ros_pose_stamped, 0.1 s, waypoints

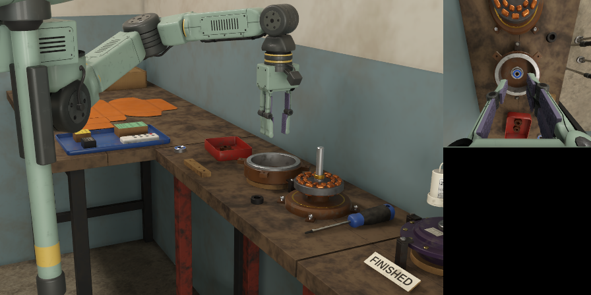R 658 -236 936, 0 0 -100, -93 36 0, 36. Base. Camera -400 -1068 1282, 69 66 -28, 69 -72 0
pose: {position: {x: 0.6577, y: -0.2362, z: 0.9361}, orientation: {x: -0.565, y: 0.825, z: 0.000, w: 0.000}}
gripper: {position: 0.0363}
base: {forward: 0.0000, left: 0.0000, turn_left: 0.000}

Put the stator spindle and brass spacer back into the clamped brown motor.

pose: {position: {x: 0.6283, y: -0.3181, z: 0.9735}, orientation: {x: -0.565, y: 0.825, z: -0.005, w: -0.006}}
base: {forward: 0.0001, left: 0.0000, turn_left: 0.000}
